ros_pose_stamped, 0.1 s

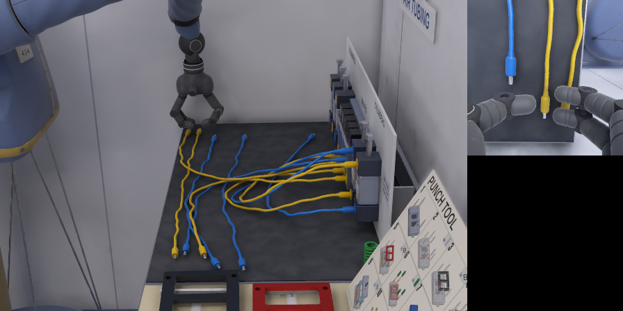R 558 228 35, 1 4 -100, -100 5 -1, 21, tips 0 -23 158, 15 21 160, -15 21 160. Base. Camera 773 -1792 821, -5 91 -40, 100 4 -3
pose: {position: {x: 0.5583, y: 0.2280, z: 0.0347}, orientation: {x: -0.688, y: 0.726, z: 0.009, w: 0.018}}
gripper: {position: 0.0209}
thumb: {thumb_x: 0.0000, thumb_y: -0.0226, thumb_z: 0.1581}
index: {index_x: 0.0152, index_y: 0.0207, index_z: 0.1601}
middle: {middle_x: -0.0152, middle_y: 0.0209, middle_z: 0.1602}
base: {forward: 0.0000, left: 0.0000, turn_left: 0.000}

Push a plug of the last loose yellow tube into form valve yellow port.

pose: {position: {x: 0.5584, y: 0.2303, z: 0.0329}, orientation: {x: -0.689, y: 0.724, z: 0.010, w: 0.018}}
gripper: {position: 0.0214}
thumb: {thumb_x: 0.0000, thumb_y: -0.0229, thumb_z: 0.1584}
index: {index_x: 0.0152, index_y: 0.0201, index_z: 0.1603}
middle: {middle_x: -0.0152, middle_y: 0.0212, middle_z: 0.1603}
